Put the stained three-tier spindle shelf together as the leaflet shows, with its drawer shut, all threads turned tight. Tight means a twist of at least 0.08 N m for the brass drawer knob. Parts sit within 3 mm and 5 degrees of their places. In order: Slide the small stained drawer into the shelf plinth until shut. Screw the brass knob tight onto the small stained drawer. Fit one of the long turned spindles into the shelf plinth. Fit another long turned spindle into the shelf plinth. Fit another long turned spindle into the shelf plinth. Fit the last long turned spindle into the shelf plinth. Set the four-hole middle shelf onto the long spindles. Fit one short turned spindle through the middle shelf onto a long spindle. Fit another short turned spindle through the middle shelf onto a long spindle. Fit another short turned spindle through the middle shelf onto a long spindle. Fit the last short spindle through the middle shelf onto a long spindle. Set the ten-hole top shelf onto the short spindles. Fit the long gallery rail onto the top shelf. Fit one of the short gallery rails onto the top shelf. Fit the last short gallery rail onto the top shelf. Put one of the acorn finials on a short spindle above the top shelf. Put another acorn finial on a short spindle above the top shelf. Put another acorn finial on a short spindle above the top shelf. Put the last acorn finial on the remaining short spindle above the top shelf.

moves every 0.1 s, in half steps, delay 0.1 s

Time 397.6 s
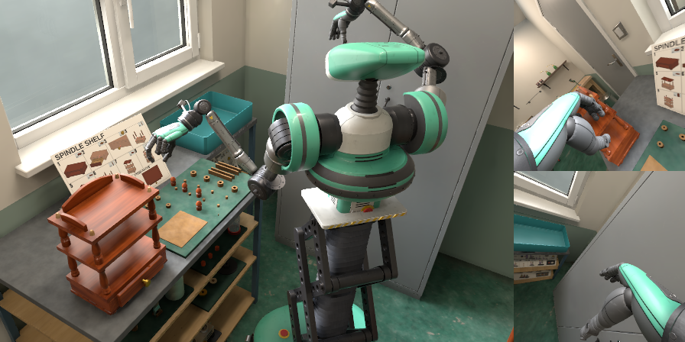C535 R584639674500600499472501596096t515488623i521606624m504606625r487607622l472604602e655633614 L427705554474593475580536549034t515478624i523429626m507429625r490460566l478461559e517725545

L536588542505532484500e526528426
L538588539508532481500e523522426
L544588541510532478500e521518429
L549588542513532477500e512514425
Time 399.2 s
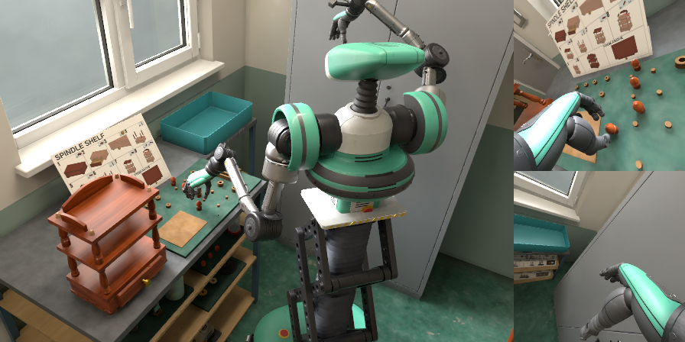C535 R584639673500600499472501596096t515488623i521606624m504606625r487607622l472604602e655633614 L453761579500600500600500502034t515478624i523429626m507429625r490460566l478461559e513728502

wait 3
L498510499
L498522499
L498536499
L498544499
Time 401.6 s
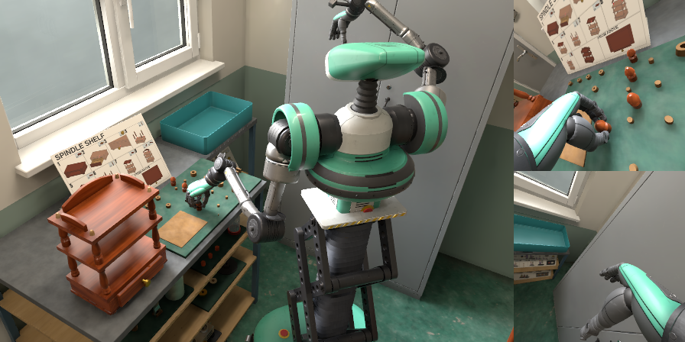C535 R584639673500600499472501596096t515488623i521606624m504606625r487607622l472604602e655633614 L453771578500600500600500501015t515471625i524442626m506440625r490460566l478461559e515729501

Lt501491498i499504499
Lt501493498m500502499r500500497l501500497
Lt501493498i499505498r500500497l500500498
Lt501492498i499506498m500503499l500500498
Lm500502499r500500497l501499498
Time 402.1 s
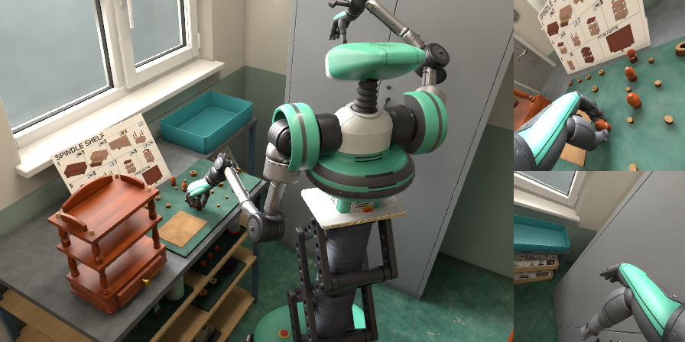C535 R584639673500600499472501596096t515488623i521606624m504606625r487607622l472604602e655633614 L453771578500600500600500501013t515469624i524442626m506441625r490460562l479461556e515729501

Ll501499498
L500498500t501491498m500503499r500499497l500499498
L500490500l500500498
L498478499r500499498l500499498
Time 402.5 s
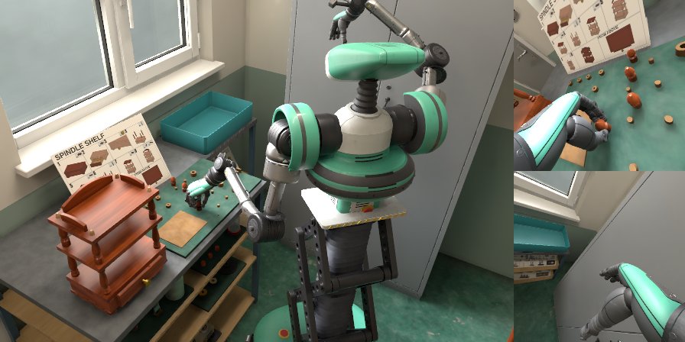C535 R584639674500600499472501596096t515488623i521606624m504606625r487607622l472604602e655633614 L453771578500600500600500501013t515468624i524442626m506441625r490459558l479459553e515729501

L497454497
L494434495
L482420488502500504500r500499499l500499499e478494495
L468416479505502507500e474490487
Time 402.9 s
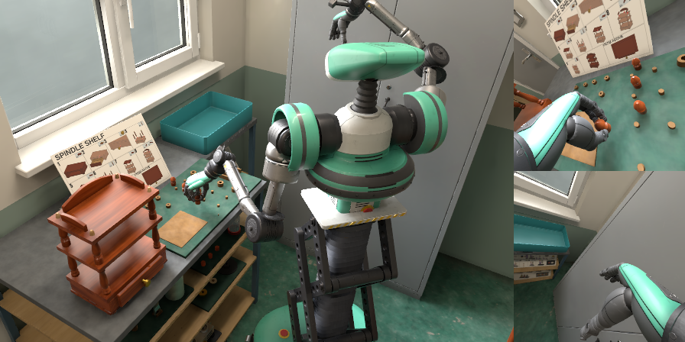C535 R584639674500600499472501596096t515488623i521606624m504606625r487607622l472604602e655633614 L452761578499600501600501501013t515468624i524442626m506441625r490459557l478458552e514728501

L451414471507504511500e475488477
L441416465509504515500r499499499e476486473
L434416460509504518500
L433416459511506519500
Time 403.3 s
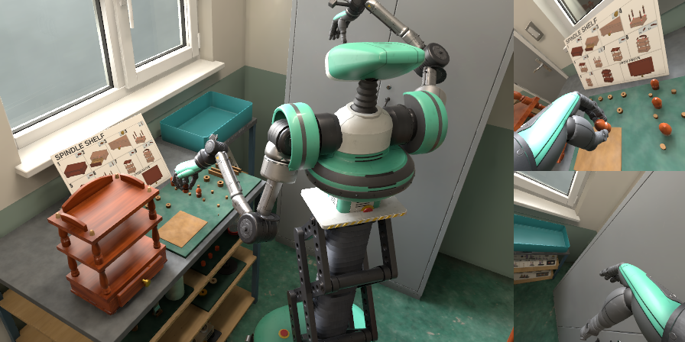C535 R584639673500600499472501596096t515488623i521606624m504606625r487607622l472604602e655633614 L441743572491599506600509499012t515468624i524442626m506441625r490458556l478458551e509726497

L431418458511506519500
L431418458511506519500
L431420458510504516500
L433420456509504515500e473484483
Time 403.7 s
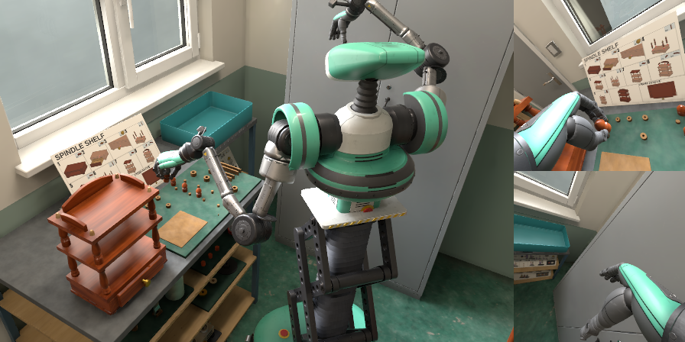C535 R584639673500600499472501596096t515488623i521606624m504606625r487607622l472604602e655633614 L424724563478596515597523496012t515468624i524442626m506441625r490457556l478458551e503722492

L434422452506504515500e470482483
L435426447504502514500e470482486
L434428442504500511500e469480491
L435430437502498510500e465478492
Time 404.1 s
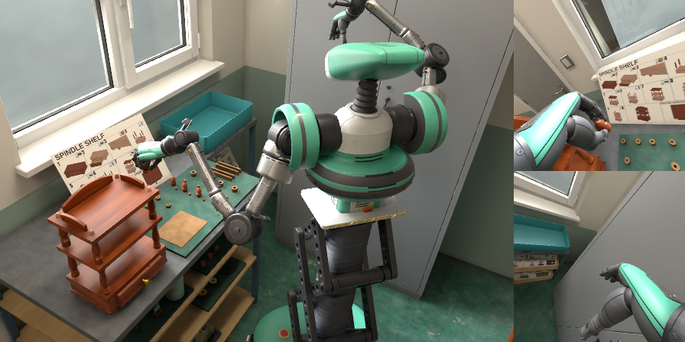C535 R584639673500600499472501596096t515488623i521606624m504606625r487607622l472604602e655633614 L410708552470593520595532495012t515468624i524442626m506441625r490457556l478458551e497718489

L435434435499498507500e462474493
L437436431496496505500e459472493
L437436429496496505500e458468492
L439440426495494503500
